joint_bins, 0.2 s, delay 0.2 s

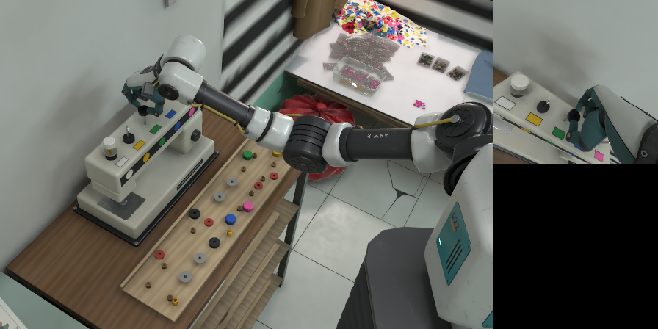R joints 46 27 66 8 -78 18, 611 -498 257, 0 0 -100, 86 -51 0, 10, tips 18 29 106, 17 64 108, 6 44 67, -10 42 60, -21 40 54. Torso joints 390. Base. Camera 439 495 1207, -5 -66 -75, -100 0 7

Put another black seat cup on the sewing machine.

128 128 127 128 129 128 21 128 128 128 128 128 128 128 128 128 128 128 128 128 128 128 128 128 128 128
